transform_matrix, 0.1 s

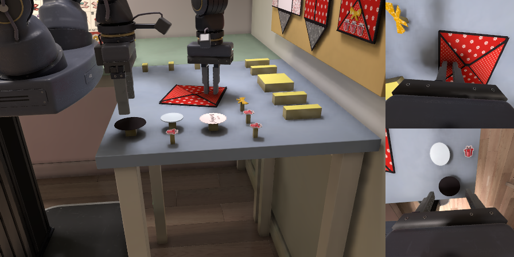R 292 -271 78, 0 0 -100, 0 -100 0, 78. L 485 -68 22, 0 0 -100, -95 32 0, 14. Camera 399 -920 313, 3 90 -43, 100 -6 -4
right matrix: 1.000 -0.002 0.001 0.292 -0.002 -1.000 0.005 -0.271 0.001 -0.005 -1.000 0.078; gripper: 0.078
left matrix: -0.318 -0.948 0.003 0.485 -0.948 0.318 0.001 -0.068 -0.002 -0.002 -1.000 0.022; gripper: 0.014

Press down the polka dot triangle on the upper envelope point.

right matrix: 1.000 -0.002 0.001 0.292 -0.002 -1.000 0.004 -0.271 0.001 -0.004 -1.000 0.078
left matrix: -0.317 -0.948 0.004 0.485 -0.948 0.317 0.002 -0.066 -0.003 -0.003 -1.000 0.015
